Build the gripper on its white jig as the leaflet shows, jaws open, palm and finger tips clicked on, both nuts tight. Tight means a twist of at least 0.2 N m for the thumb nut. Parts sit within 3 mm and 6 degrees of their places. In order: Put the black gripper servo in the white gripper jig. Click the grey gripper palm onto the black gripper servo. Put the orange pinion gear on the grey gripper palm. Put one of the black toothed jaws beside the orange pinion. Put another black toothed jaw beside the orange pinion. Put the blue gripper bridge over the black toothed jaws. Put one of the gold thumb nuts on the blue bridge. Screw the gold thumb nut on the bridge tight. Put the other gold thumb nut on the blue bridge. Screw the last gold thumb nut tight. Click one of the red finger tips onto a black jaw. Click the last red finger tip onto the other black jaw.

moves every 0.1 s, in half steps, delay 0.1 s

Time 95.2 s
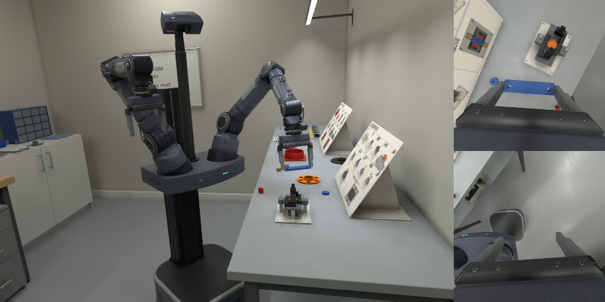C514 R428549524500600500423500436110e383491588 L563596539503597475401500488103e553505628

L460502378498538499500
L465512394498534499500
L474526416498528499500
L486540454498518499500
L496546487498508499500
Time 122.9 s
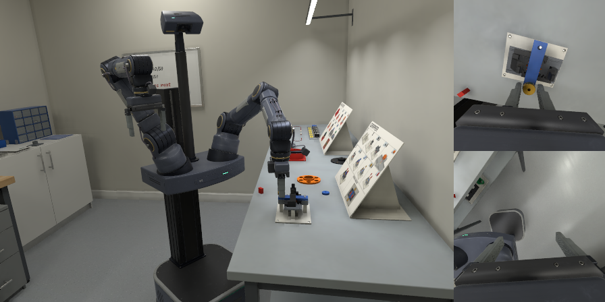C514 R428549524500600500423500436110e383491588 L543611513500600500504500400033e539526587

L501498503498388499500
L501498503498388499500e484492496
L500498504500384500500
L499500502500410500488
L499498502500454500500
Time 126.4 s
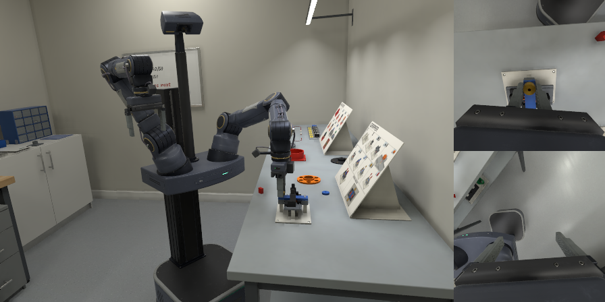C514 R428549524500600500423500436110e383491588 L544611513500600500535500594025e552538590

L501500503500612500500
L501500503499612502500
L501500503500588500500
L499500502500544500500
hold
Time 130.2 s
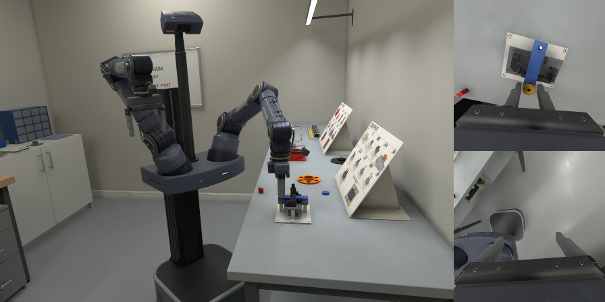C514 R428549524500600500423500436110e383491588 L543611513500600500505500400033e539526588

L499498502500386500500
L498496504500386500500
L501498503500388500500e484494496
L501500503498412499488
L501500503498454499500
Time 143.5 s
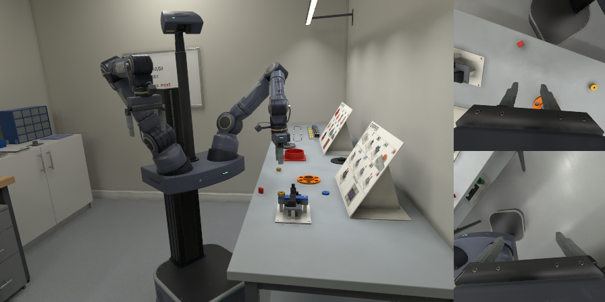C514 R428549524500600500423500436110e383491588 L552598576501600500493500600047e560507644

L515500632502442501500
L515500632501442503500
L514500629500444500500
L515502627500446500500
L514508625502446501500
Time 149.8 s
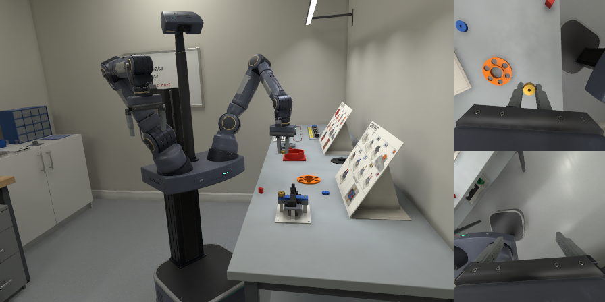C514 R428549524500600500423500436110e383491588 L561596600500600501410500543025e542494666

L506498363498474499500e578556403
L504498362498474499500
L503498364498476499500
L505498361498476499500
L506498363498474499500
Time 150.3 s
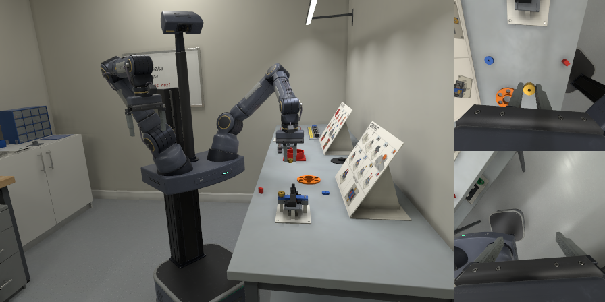C514 R428549524500600500423500436110e383491588 L562596563500600501402500522025e561508639

L506498363498474499500
L505498361498474499500
L505498365498476499500e473568378
L506498372498476499500e461572380
L507506391498478499500e453572392
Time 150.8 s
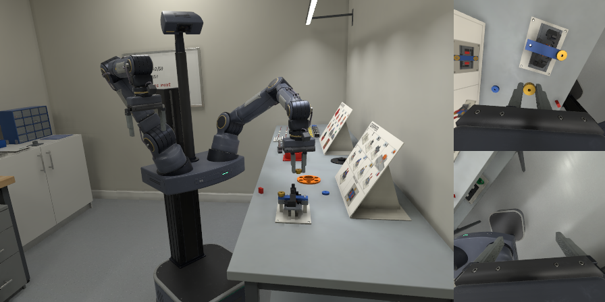C514 R428549524500600500423500436110e383491588 L563596527499600501400499499025e558523607

L506514406498482499500e445576402
L506528433498486499500
L503542468499492497500
L505546494
L504530502498498499500
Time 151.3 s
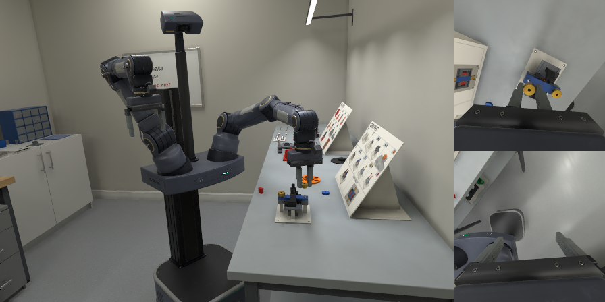C514 R428549524500600500423500436110e383491588 L563604509500600501401500486025e546541585

L503512504
L501506503
L501504503
L501504503
hold
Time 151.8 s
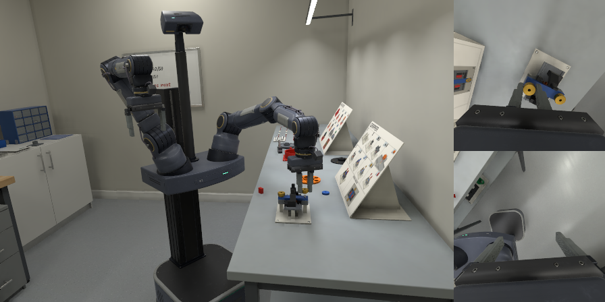C514 R428549524500600500423500437110e383491588 L564607509500600501401500485025e547542585

hold
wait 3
L500496504
hold
L500498504
hold
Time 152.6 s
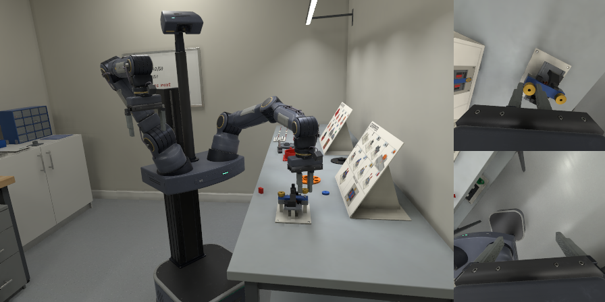C514 R428549524500600500423500436110e383491588 L564607509500600501401500485025e548542586

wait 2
L499500502
L500502500
L500506500
L499506502
L499508502
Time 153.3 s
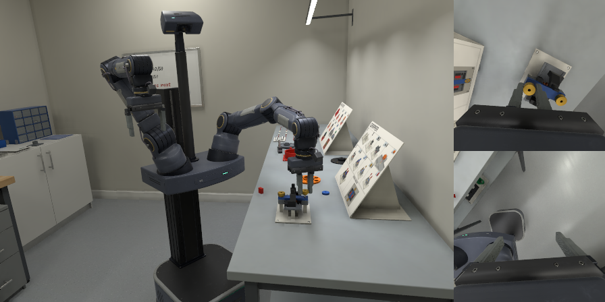C514 R428549524500600500423500436110e383491588 L564609509500600501401500485025e548543585

L501508503
hold
hold
hold
L499500502500546500500
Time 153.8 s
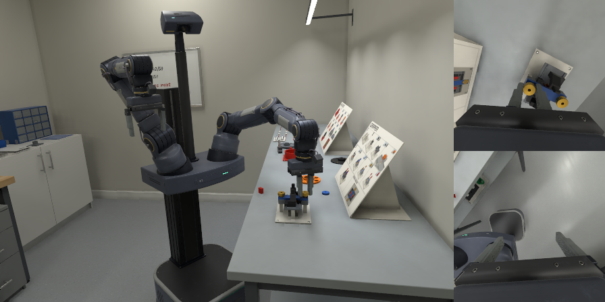C514 R428549524500600500423500436110e383491588 L564610509500600500401500485025e548543585

L499500502499590502500
L499500502499608502500
L498498504500608500500
L498498504500608500500
L501500503500610500500e507512504
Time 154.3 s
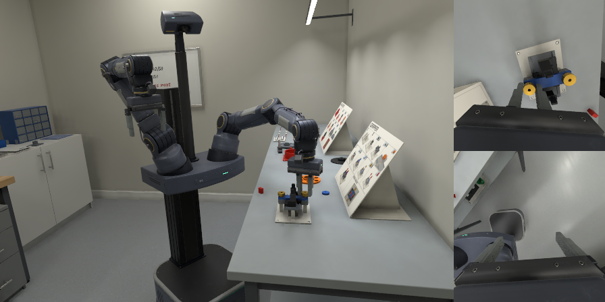C514 R428549524500600500423500436110e383491588 L564610509500600500421500561025e549544585

L501500503499610502500
L501500503499612502500
L499498502500610500500
L499498502500610500500
L499500502500612500500
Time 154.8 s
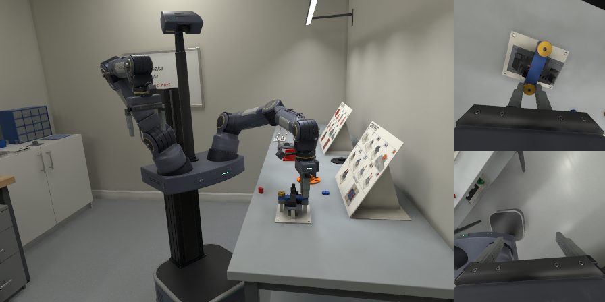C514 R428549524500600500423500436110e383491588 L564610509500600500508500600025e550546586

L498500504500610500500
L498500504500610500500e505510503
L501500503500604500500
L501500503500566500500
L501500503500524500500
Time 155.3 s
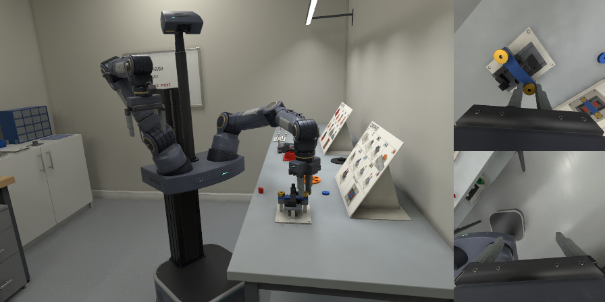C514 R428549524500600500423500436110e383491588 L564610509500600500586500551025e551547586

hold
hold
L499500502500500500510
L499500502500500500508
hold
hold
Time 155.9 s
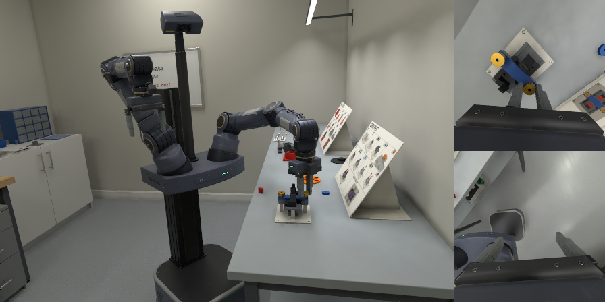C514 R428549524500600500423500436110e383491588 L564610509499600500588500547033e551547586

L501498503500492500500
L501498503500452500500
L501498503498410499500
L499498502499388497500
L498498504500384500500e497498496
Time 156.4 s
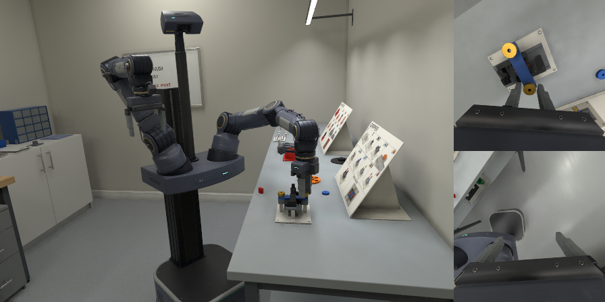C514 R428549524500600500423500436110e383491588 L564610509500600500560500580033e551547586

L498498504500384500500
L501498503500380500500
L499498502500384500500
L499498502500382500500
L501498503500384500500e497500501
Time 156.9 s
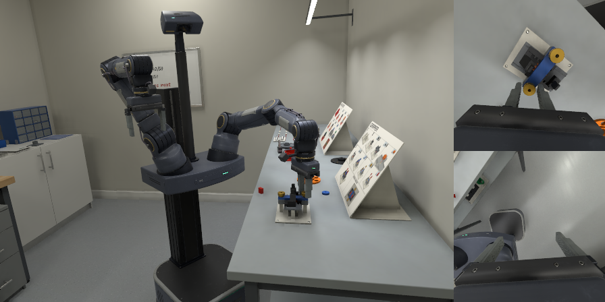C514 R428549524500600500423500436110e383491588 L563610509500600500458500591033e549545586

L501496503500384500500
L500498504500384500500
L499498502500382500500
L499500502500380500500
L499500502500382500500
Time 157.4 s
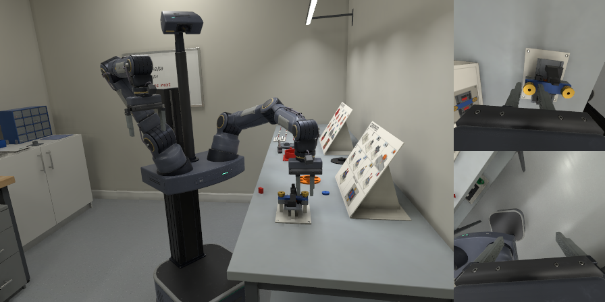C514 R428549524500600500423500436110e383491588 L564610509500600500400500507033e548544586

L498498504500384500500e500500500
L500498504500384500500
L501498503500382500500
L499498502498380499500
L499498502498380499500
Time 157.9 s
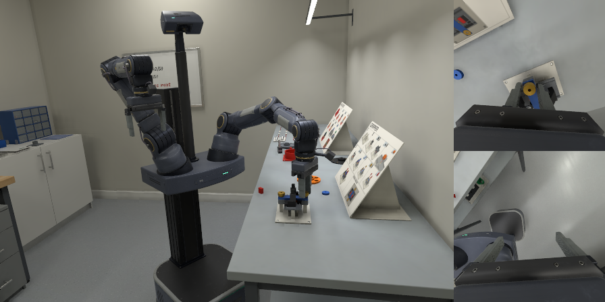C514 R428549524500600500423500436110e383491588 L563610509500600500446500416033e547543585

L501498503500384500500
L501498503500384500500
L499498502500392500488
L499496502500430500500
L501498503500474500500
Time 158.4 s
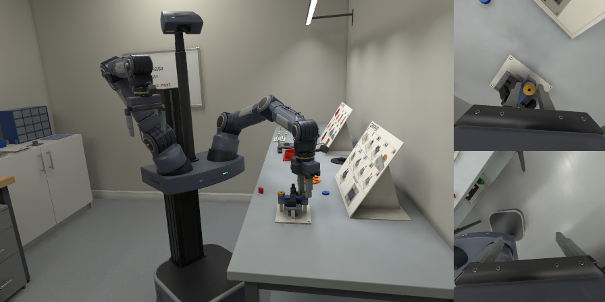C514 R428549524500600500423500436110e383491588 L564610509500600500542500409032e545540584

hold
L501500503498508499500e509504505
L501500503498548499494
L501500503500590500500
L499500502500614500500
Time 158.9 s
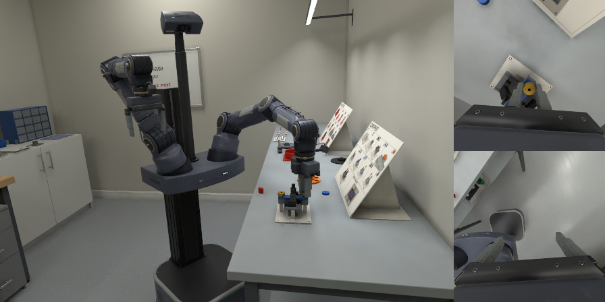C514 R428549524500600500423500436110e383491588 L564610509500600500525500403025e546541585

L499500502500616500500
L499500502500616500500
L499500502500620500500
L499500502500620500500
L501500503500618500500e510514503
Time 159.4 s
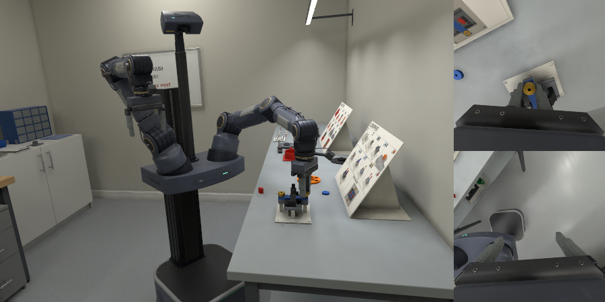C514 R428549524500600500423500436110e383491588 L564610509500600500428500431025e547542585

L501500503500618500500
L499500502500620500500
L499500502500620500500
L499500502500618500500
L498500504500618500500
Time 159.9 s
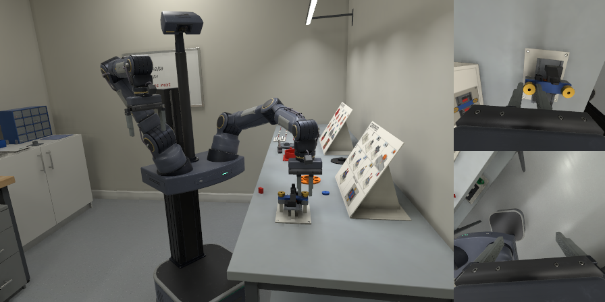C514 R428549524500600500423500436110e383491588 L564610509500600500405500530025e549544586

L498500504500618500500
L499500502500618500500
L499500502500618500500e505514498
L499500502500620500500
L498500504500618500500
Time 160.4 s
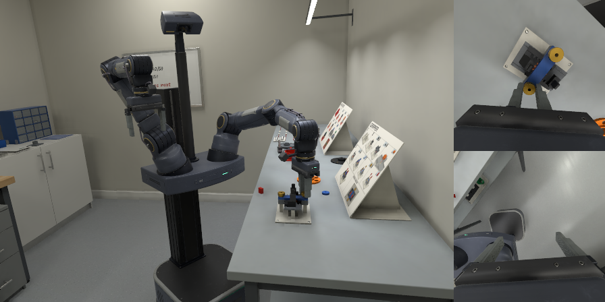C514 R428549524500600500423500436110e383491588 L564610509500600500481500598025e550545586

L498500504500618500500
L498500504500618500500
L499500502500616500500
L499500502500610500500
L499500502500572500500e503512499
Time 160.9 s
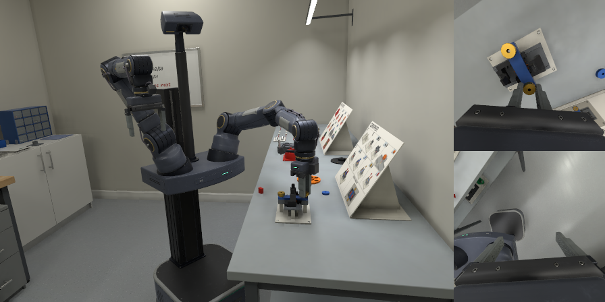C514 R428549524500600500423500436110e383491588 L564610509500600500569500572025e551546586

hold
L501500503500504500500
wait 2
L498500504500500500510
L498500504500500500508
hold
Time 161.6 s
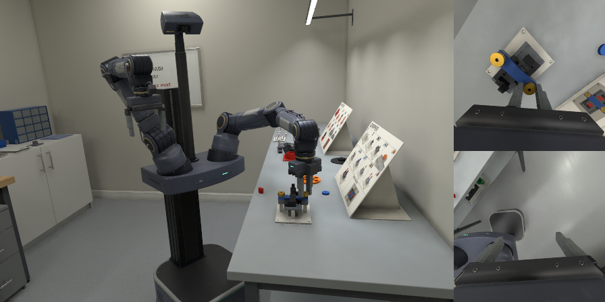C514 R428549524500600500423500436110e383491588 L564610509500600500588500547025e551548586

L499500502
hold
hold
L501498503500492500500
L501498503500452500500
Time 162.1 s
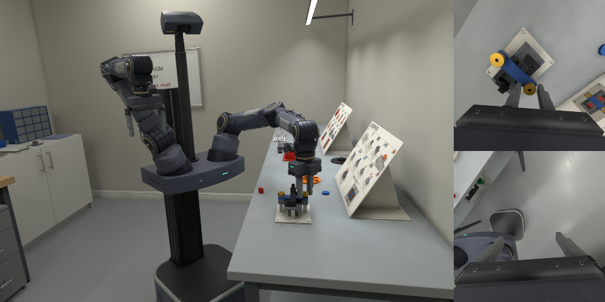C514 R428549524500600500423500436110e383491588 L563611509500600500588500547033e551548586

L499498502500410500500
L499496502500386500500
L501498503500382500500
L501498503500384500500
L498498504500384500500e500498500
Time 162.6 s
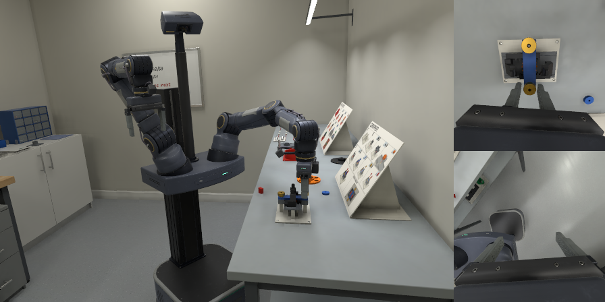C514 R428549524500600500423500436110e383491588 L564611509499600500521500598033e550546586

L498498504501382498500
L501498503501382498500
L499498502500382500500
L501498503498382499500
L501498503500382500500
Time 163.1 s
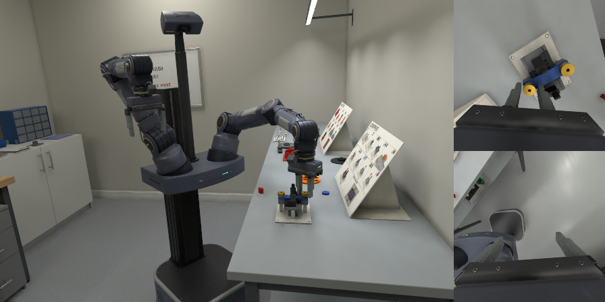C514 R428549524500600500423500436110e383491588 L563611509500600500424500566033e549545586

L499498502500384500500e497502501
L498500504500382500500
L500500504500384500500
L501498503500382500500
L499498502500384500500
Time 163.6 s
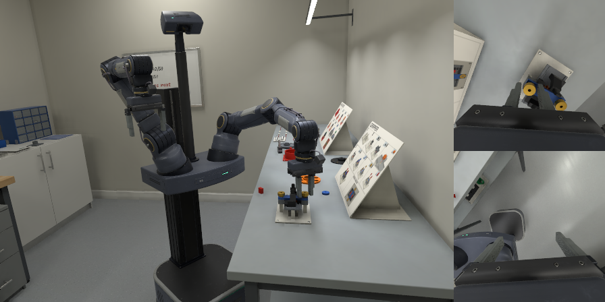C514 R428549524500600500423500436110e383491588 L564611509500600500406500466033e548543586

L499498502498382499500
L499498502498380499500
L501498503500382500500
L501498503499382502500e498500499
L499498502500384500500
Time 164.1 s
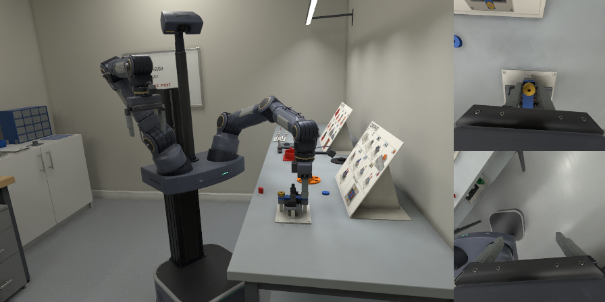C514 R428549524500600500423500436110e383491588 L564611509500600500485501401033e546541585

L498498504500390500488
L498498504500430500500
L501498503498474499500
hold
L501498503
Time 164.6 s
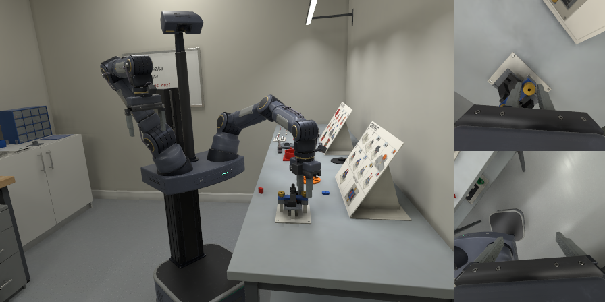C514 R428549524500600500423500436110e383491588 L563611509500600500547500412026e545540584

hold
L501498503500508500500
L501498503500548500494
L501498503500592500500
L501498503500614500500
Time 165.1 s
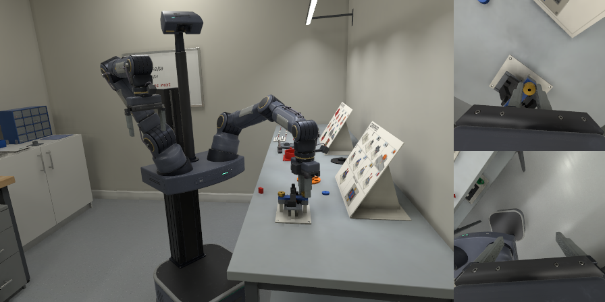C514 R428549524500600500423500436110e383491588 L564611509500600500525500403025e545540585

L501498503500616500500e510512503
L501498503500616500500
L501498503500616500500
L499498502500618500500
L499498502500618500500
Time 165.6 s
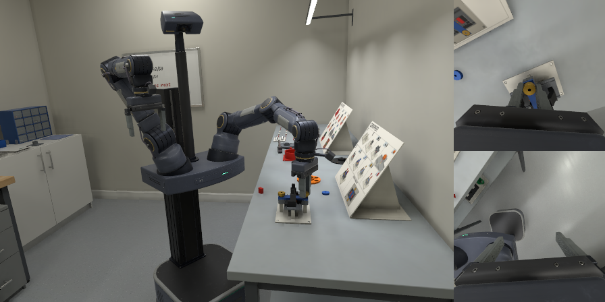C514 R428549524500600500423500436110e383491588 L564611509500600500428500431025e548542585

L499498502500616500500
L499498502500618500500e507514504
L499498502500618500500
L499500502500620500500
L499500502500618500500
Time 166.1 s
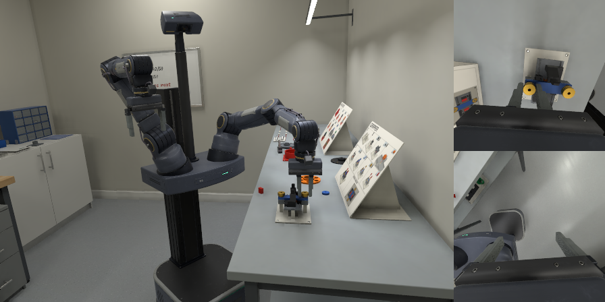C514 R428549524500600500423500436110e383491588 L564611509500600500405500530025e549545586

L499500502500618500500
L499500502499616502500
L499500502499616502500
L498498504500620500500
L498498504500618500500
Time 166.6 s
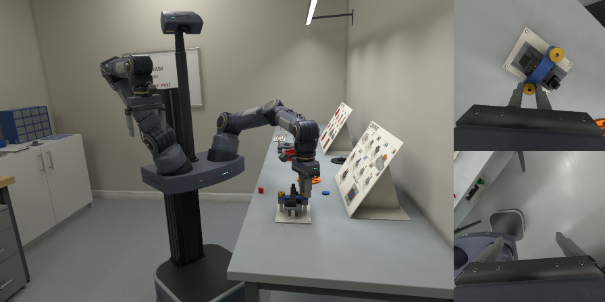C514 R428549524500600500423500436110e383491588 L564611509500600500480500598025e550546586

L498500504500618500500e506512501
L499500502500618500500
L499500502500618500500
L499500502500610500500
L498500504500568500500
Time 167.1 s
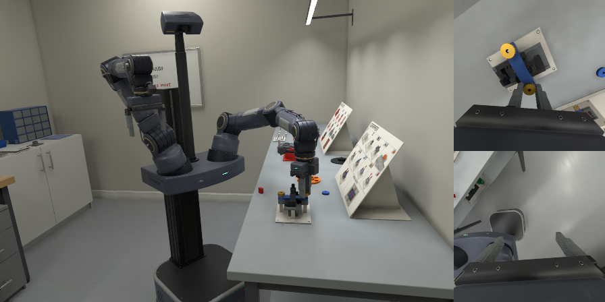C514 R428549524500600500423500436110e383491588 L564611509500600500577500564025e551547586

L500500504500526500500
hold
hold
L499498502500500500510
L499498502500500500508
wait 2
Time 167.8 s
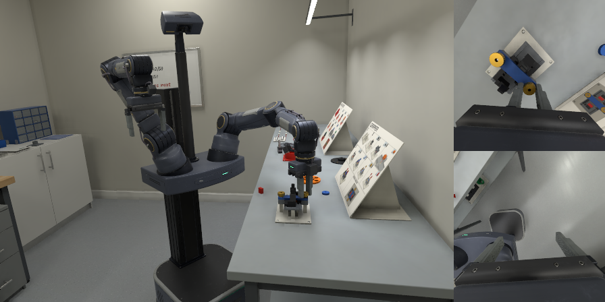C514 R428549524500600500423500436110e383491588 L564611509500600500588500547025e551547586

L501498503500492500500
L501498503500452500500
L499500502500410500500
L499498502500388500500e498502499
L501498503500384500500
